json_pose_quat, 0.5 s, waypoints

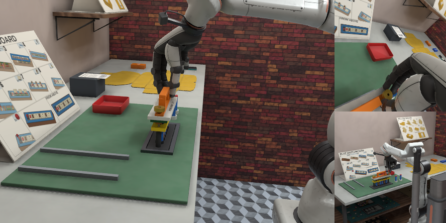R 542 -61 132, 0 0 -100, 60 -80 0, 21, tips 22 45 177, 34 87 178, 9 88 178, -14 57 94, -30 55 85. Base. Camera 439 895 368, 10 -95 -30, -99 -12 4
{"arm": {"position": [0.542, -0.061, 0.132], "rotation": [0.002, -0.949, -0.315, 0.000], "gripper": 0.021, "thumb": [0.022, 0.045, 0.177], "index": [0.034, 0.087, 0.178], "middle": [0.009, 0.088, 0.178], "ring": [-0.014, 0.057, 0.094], "little": [-0.030, 0.055, 0.085]}, "base": [0.000, 0.000, 0.000]}

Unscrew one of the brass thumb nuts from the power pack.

{"arm": {"rotation": [0.000, -0.825, -0.565, 0.001], "gripper": 0.002, "thumb": [0.023, 0.063, 0.171], "index": [0.032, 0.080, 0.175], "middle": [0.009, 0.080, 0.174], "ring": [-0.014, 0.057, 0.086], "little": [-0.029, 0.057, 0.078]}}
